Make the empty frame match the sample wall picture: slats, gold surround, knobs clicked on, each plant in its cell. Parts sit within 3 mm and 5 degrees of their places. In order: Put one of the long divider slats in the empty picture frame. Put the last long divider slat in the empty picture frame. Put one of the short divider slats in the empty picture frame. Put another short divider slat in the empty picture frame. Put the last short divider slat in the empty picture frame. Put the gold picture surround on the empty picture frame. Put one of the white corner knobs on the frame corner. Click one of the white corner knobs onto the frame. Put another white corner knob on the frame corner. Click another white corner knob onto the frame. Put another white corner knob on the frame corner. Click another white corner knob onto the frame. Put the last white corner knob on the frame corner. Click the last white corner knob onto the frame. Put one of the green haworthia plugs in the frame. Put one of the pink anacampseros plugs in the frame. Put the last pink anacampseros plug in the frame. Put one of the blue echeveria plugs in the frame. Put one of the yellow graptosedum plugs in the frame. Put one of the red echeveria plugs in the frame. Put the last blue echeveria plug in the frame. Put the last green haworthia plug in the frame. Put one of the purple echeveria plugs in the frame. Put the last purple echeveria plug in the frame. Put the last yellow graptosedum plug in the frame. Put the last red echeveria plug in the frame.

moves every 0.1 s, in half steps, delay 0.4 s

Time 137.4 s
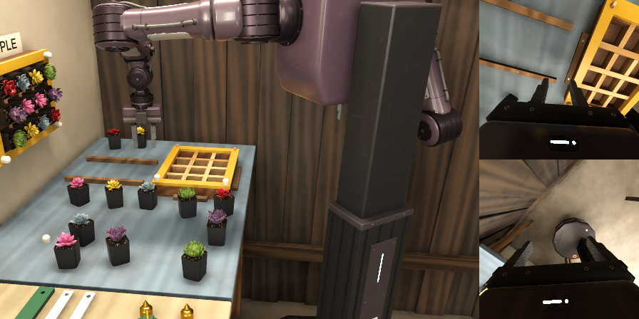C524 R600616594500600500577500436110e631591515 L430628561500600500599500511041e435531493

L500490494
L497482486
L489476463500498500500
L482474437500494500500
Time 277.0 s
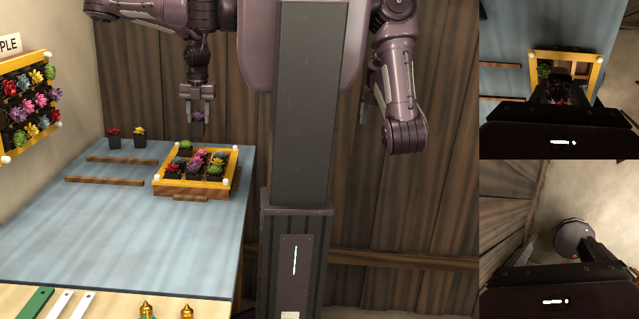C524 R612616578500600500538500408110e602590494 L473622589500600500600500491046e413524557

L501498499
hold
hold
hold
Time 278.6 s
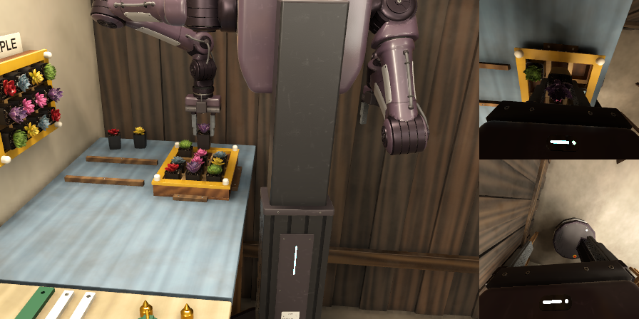C524 R611615578501600500538500408110e602590494 L474629589500600500600500491046e415526559

L500542497
L501528499
L501514499
L503506497
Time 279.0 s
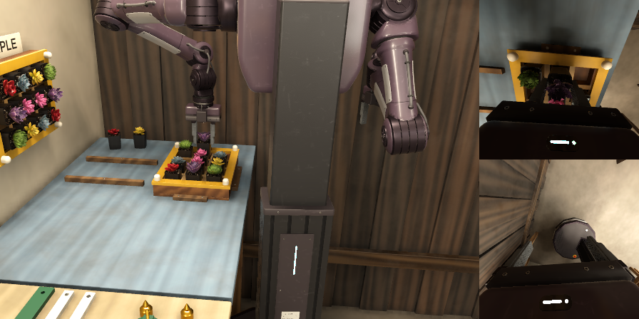C524 R611615578500600500538500408110e602590494 L474639589500600500600500491046e417529562

hold
hold
hold
L500500497500500500505
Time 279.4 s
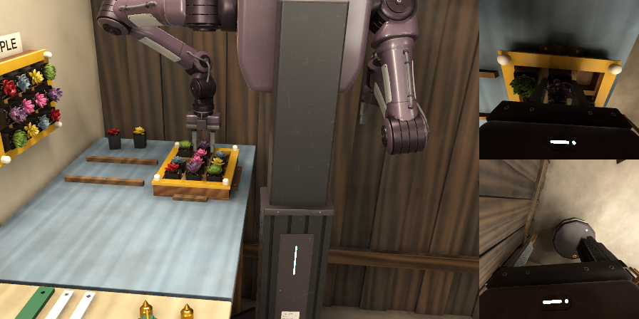C524 R611615578500600500538500408110e602589494 L474642589500600500600500491046e417531563

hold
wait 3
L500498500
L500492500
L501482499
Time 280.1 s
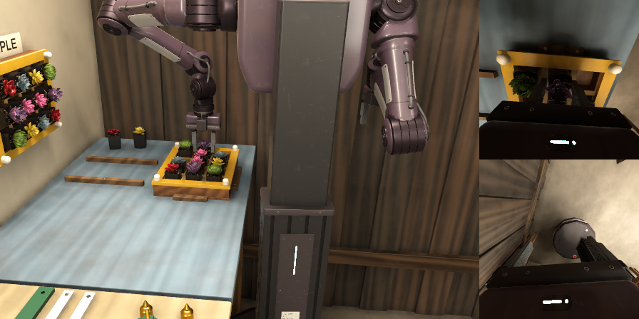C524 R611616578500600500538500408110e602590494 L474642589500600500600500491051e417531563

L501460499
L501432499
L491422505
L476428515499498501500
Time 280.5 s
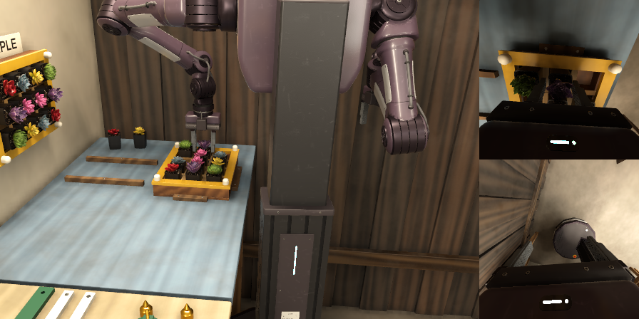C524 R611615578500600500538500408110e602590494 L474641589500600500600500491051e417531562

L453452529499496501506
L431482544500496500500
L420502552500496500500e488490479
L415512553500496500500
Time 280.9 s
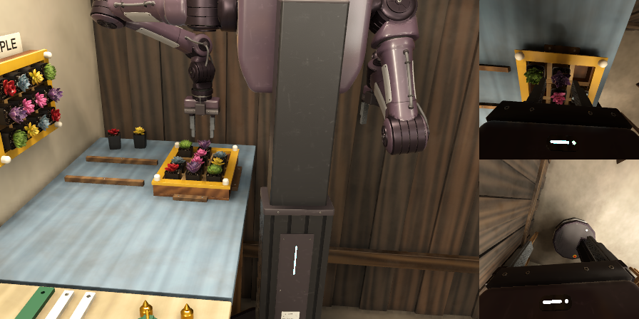C524 R612615578500600500538500408110e602589494 L471625591500600500600500492051e414525557

L414512555500494500500
L414512555501494501500
L414512555501496501500
L415512553501496501500
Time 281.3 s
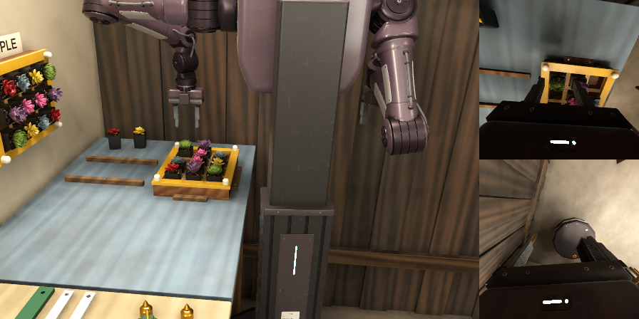C524 R611615578500600500538500408110e602590494 L454625602500600500600500495057e411523552

R501500499 L417512555501494501500
L417512555500494500500
L420512552500496500500e522502543
L423510549501496501500
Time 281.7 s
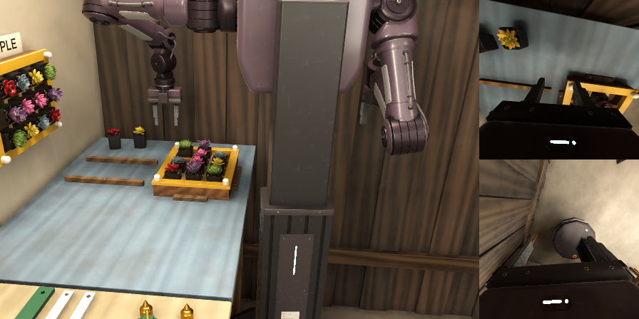C524 R611615578501600500538500408110e602590494 L432628616500600500600500499057e412524553

L438506540
L461504523501498501500
L481500510
hold
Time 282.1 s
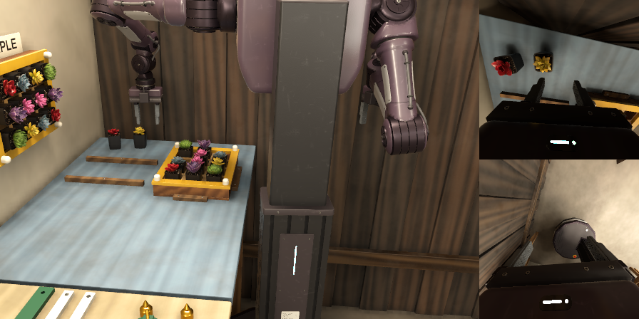C524 R611615578501600500538500408110e602590494 L416631627501600500600499503057e416525561

hold
hold
hold
L501506499
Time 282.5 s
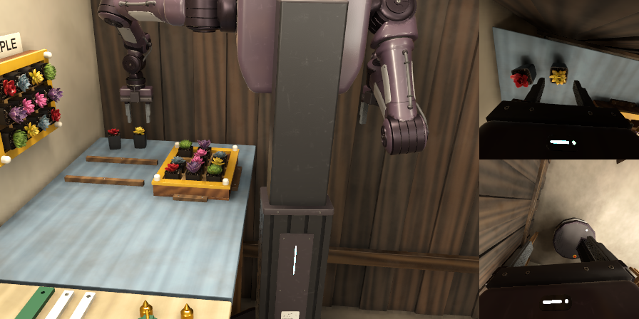C524 R611615578501600500538500408110e602590494 L411632630500600500600500503057e418526565

L500520497499498501500
L502540496
L502554496
L502546496
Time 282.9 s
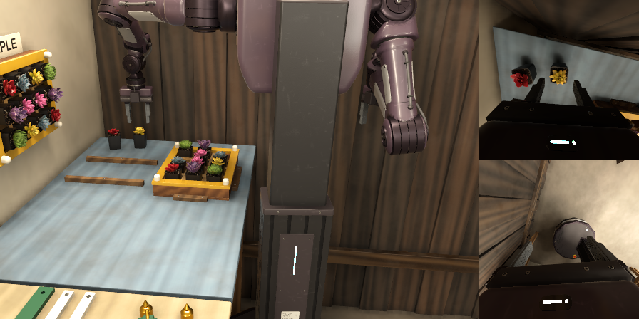C524 R611615578501600500538500408110e602590494 L410633630500600500600500504057e418526565

L501526499
L501508499
hold
hold
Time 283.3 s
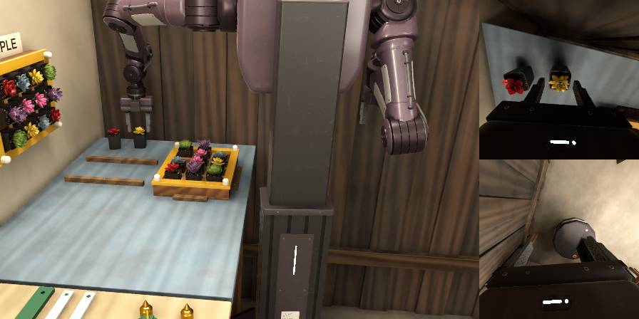C524 R611615578501600500538500408110e602590494 L410643630500600499600500504057e421532568

L501498499500500500497
hold
hold
hold
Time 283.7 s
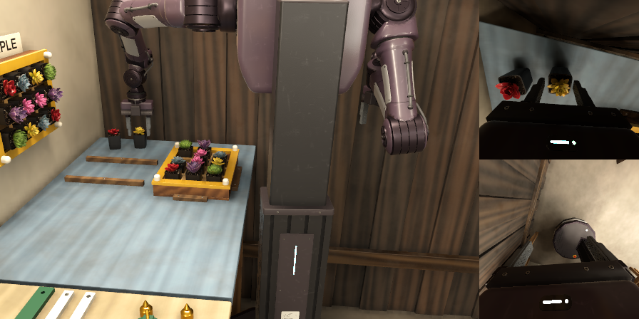C524 R611615578501600500538500408110e602590494 L410644630500600500600500504057e421532568

L503496497501500501497
hold
L501496499501500499497
L501498499
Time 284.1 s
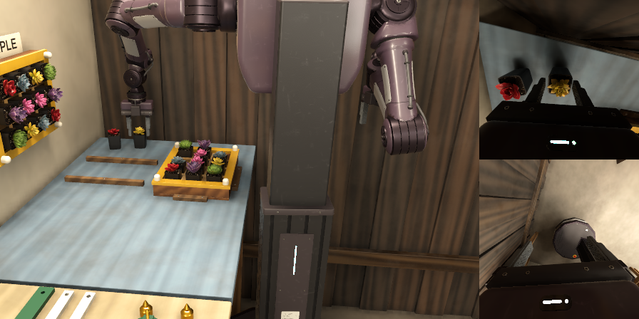C524 R611615578501600500538500408110e602590494 L410644630500600499600500504054e422533569

L502498496500500500497
L503498497
L501498499500500500497
hold
